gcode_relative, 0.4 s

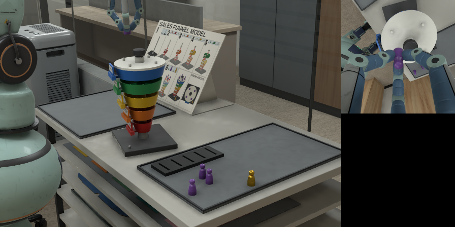R 342 68 1135, 2 -1 -100, 53 -85 2, 10, tips 0 -14 145, 12 8 145, -9 5 145. Base. Camera -327 -1188 1389, 51 79 -34, 83 -55 -3

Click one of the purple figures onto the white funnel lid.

G91 G1 X-9.8 Y10.0 Z-43.8 A0.0 B-0.1 C-1.6 S22.8
